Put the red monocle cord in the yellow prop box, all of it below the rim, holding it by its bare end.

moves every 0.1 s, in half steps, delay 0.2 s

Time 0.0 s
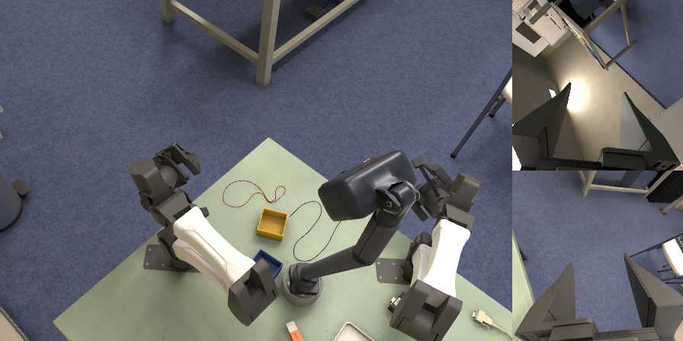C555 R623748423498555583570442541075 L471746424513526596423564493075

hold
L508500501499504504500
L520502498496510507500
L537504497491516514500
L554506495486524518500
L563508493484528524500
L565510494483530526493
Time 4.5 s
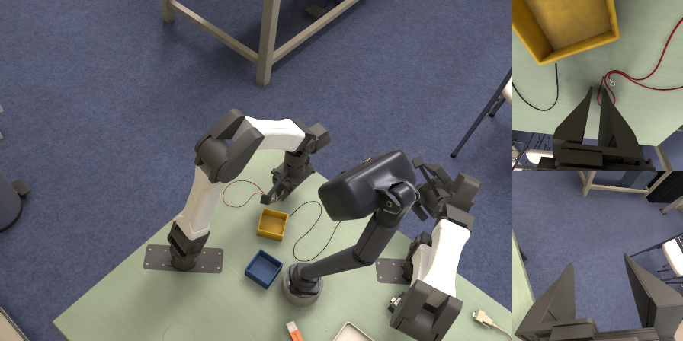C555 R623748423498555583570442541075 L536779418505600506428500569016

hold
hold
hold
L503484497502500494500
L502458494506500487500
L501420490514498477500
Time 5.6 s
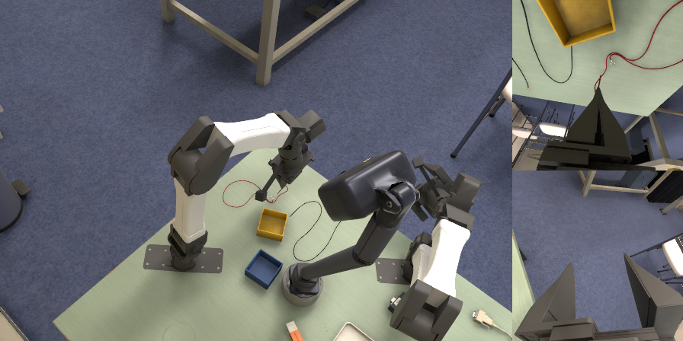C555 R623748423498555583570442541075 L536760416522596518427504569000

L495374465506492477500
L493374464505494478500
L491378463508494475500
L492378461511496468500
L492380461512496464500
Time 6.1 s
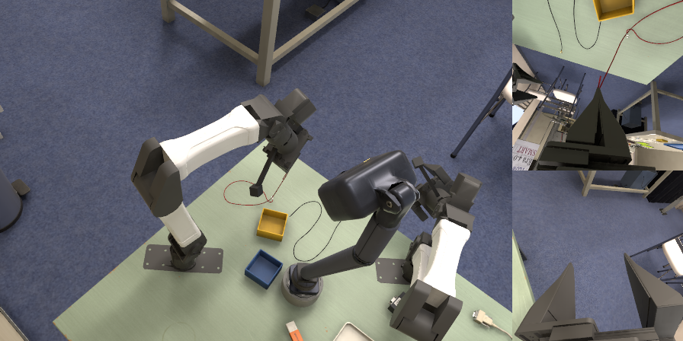C555 R623748423498555583570442541075 L535730409542586529426514565000

L490380465512496462500
L490378467511496459500
L488380471511496459500
L490382473509496459500
L491384476509496459500
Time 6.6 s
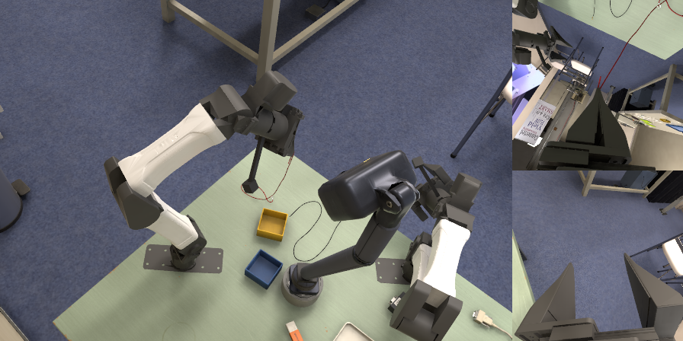C555 R623748423498555583570442541075 L533698401566564539431531565000

L492384479509496459500
L495382484510496457500
L496386488507496458500
L496392492507496460500
L497404495507498465500
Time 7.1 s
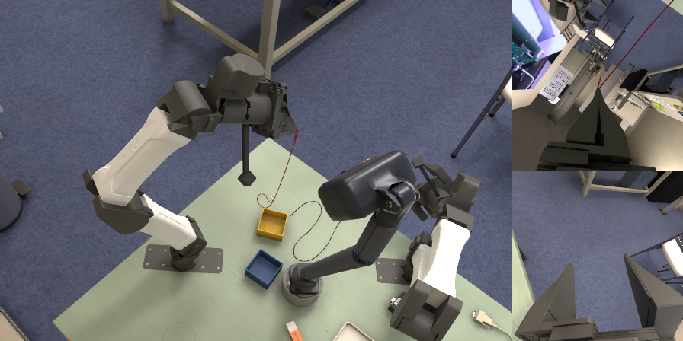C555 R623748423498555583570442541075 L532674396581539544441546567000

L499418497506498468500
L499432497504498474500
L501442498503498478500
L500450500504498480500
L500456500504498482500
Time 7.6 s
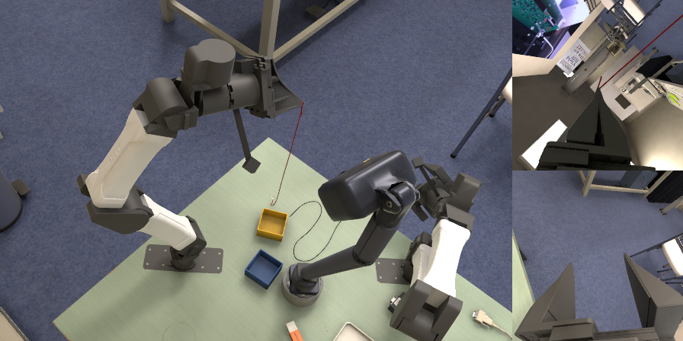C555 R623748423498555583570442541075 L531652394587513547455558568000

L500458500503500484500
L498458499503500484500
L501460498503500484500
L502460501502500486500
L501460503502498486500
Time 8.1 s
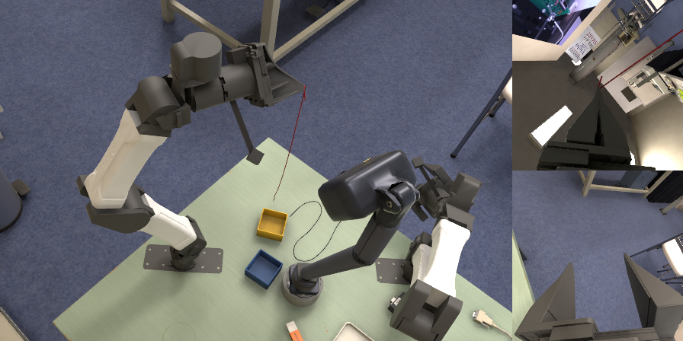C555 R623748423498555583570442541075 L531644394588502548461561569000

L502460501503500484500
L499464502502500486500
L500468500502500488500
L500478500
hold
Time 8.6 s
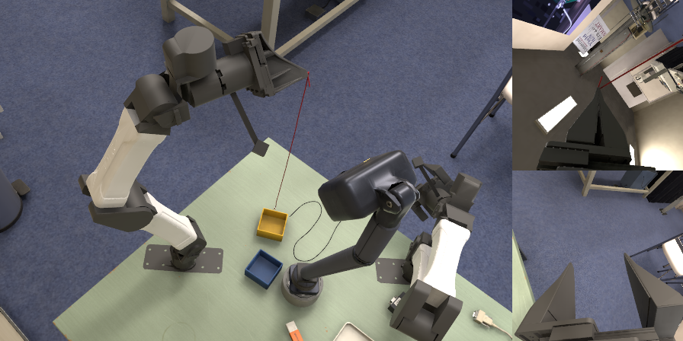C555 R623748423498555583570442541075 L531635395587491548468563570000

hold
L500494500
hold
hold
hold
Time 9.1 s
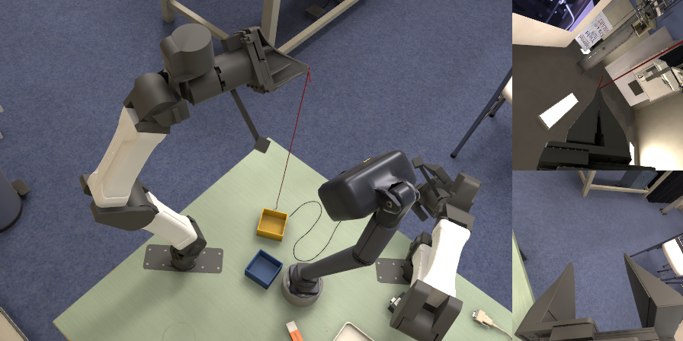C555 R623748423498555583570442541075 L531633394587489548469564571000

hold
hold
hold
hold
hold
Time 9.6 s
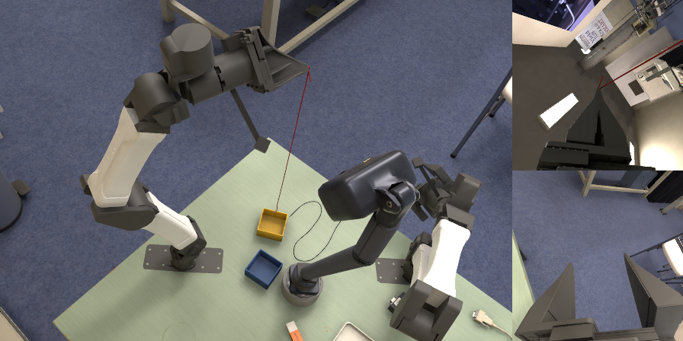C555 R623748423498555583570442541075 L531633394587489548469564571000

hold
hold
hold
hold
hold
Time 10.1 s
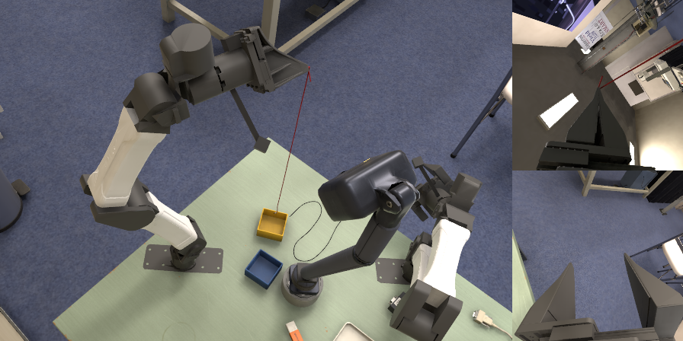C555 R623748423498555583570442541075 L531633394587489548469564571000

hold
hold
hold
hold
hold
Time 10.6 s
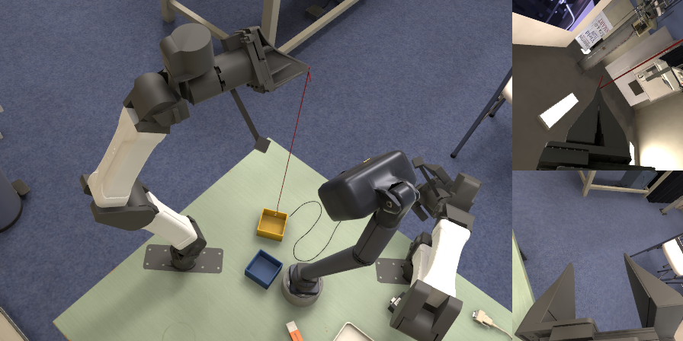C555 R623748423498555583570442541075 L531633394587489548469564571000

hold
hold
hold
hold
hold
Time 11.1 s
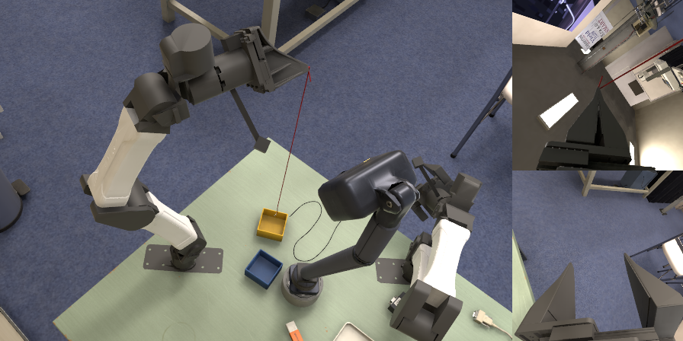C555 R623748423498555583570442541075 L531633394587489548469564571000

hold
hold
hold
hold
hold
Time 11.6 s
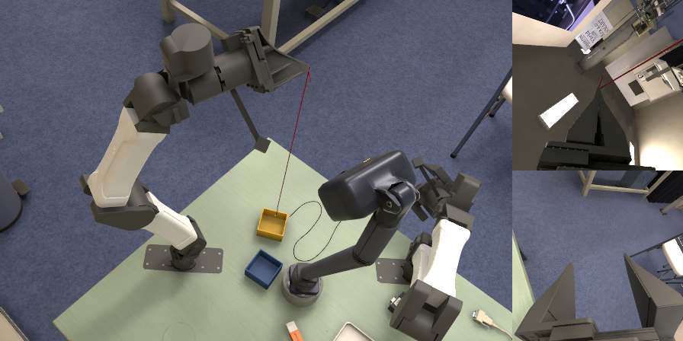C555 R623748423498555583570442541075 L531633394587489548469564571000

hold
hold
hold
hold
hold
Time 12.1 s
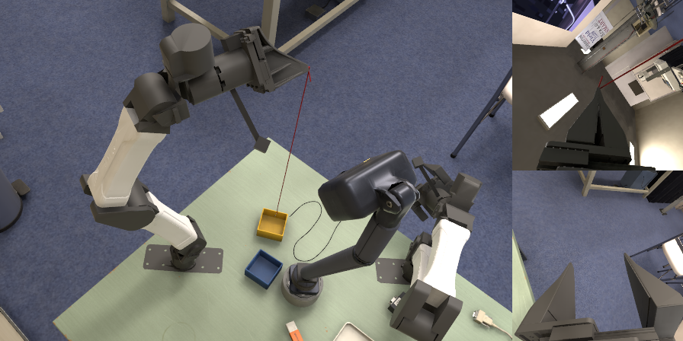C555 R623748423498555583570442541075 L531633394587489548469564571000

hold
hold
hold
hold
hold
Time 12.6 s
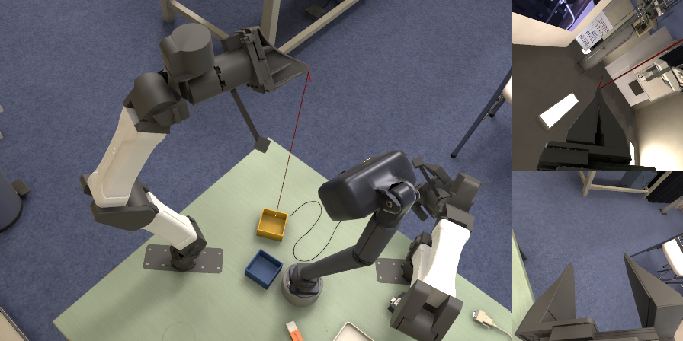C555 R623748423498555583570442541075 L531633394587489548469564571000

hold
L498504499498500499500
L496512499497498501500
L496524499496498507500
L496532501494498511500
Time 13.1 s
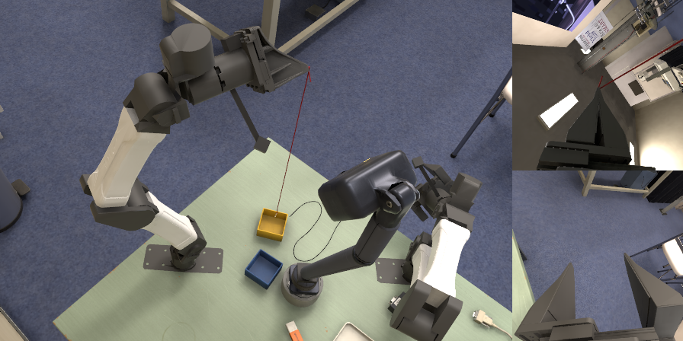C555 R623748423498555583570442541075 L531633394587489548469564571000

L496538499492500512500
L498540499492500512500
L500538500492500512500
L500536500492500510500
L499532497492500510500
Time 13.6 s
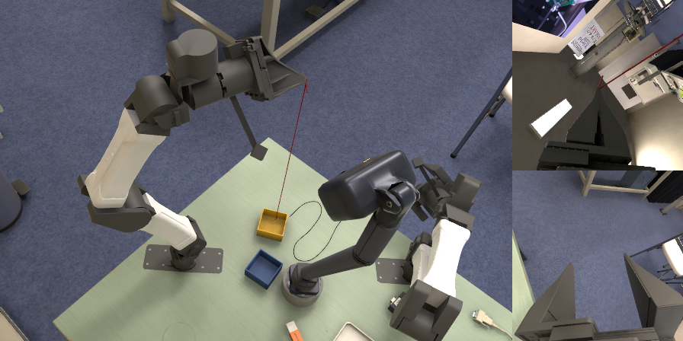C555 R623748423498555583570442541075 L530640394587498549464564568000

L501530498495500509500
L498520499496500507500
hold
hold
hold
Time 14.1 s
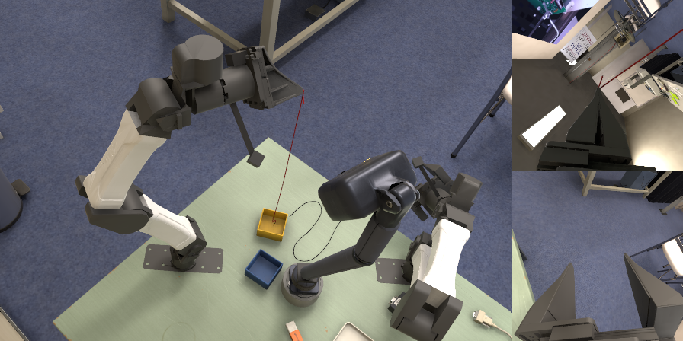C555 R623748423498555583570442541075 L530647394587506549459564565000

hold
hold
hold
hold
hold
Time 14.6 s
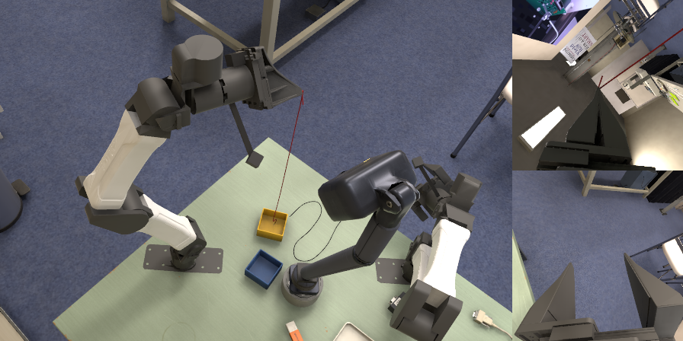C555 R623748423498555583570442541075 L530647394587506549459564565000

hold
hold
hold
hold
hold
